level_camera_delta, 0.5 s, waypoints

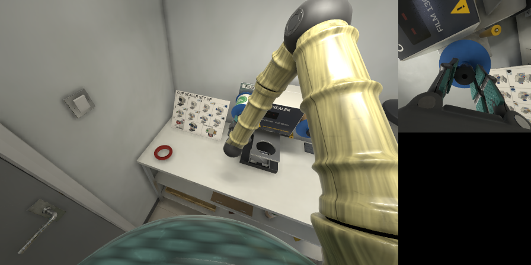R 238 540 641, 35 -1 93, -60 76 23, 37. Base. Camera 841, 0 72 70, 100 0 0

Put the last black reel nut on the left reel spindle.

R501498502500500500463 B500500500
